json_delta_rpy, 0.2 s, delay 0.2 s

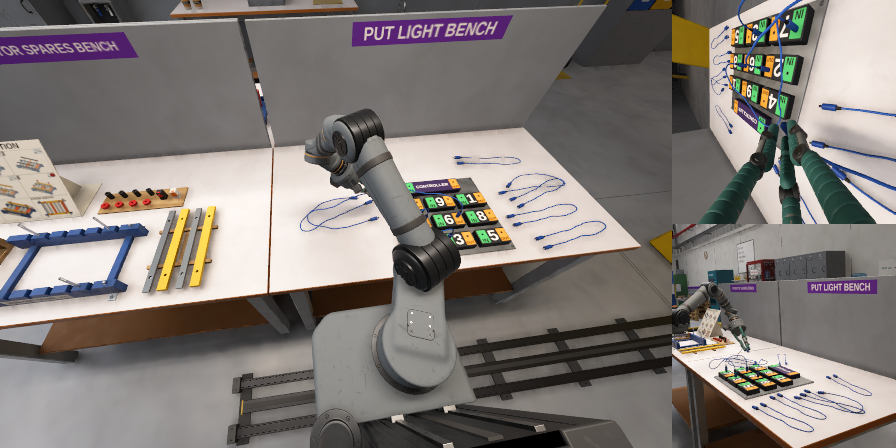R 594 -80 117, 0 -71 -70, -80 42 -43, 16. Base. Head -8 55. Camera 11 159 780, 57 -8 -82, -14 -99 0

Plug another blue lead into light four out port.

{"arm": {"position": {"x": -0.7, "y": -32.3, "z": 2.5}, "rotation": {"roll": 11.7, "pitch": -2.3, "yaw": -3.6}, "grip": 0.05}}
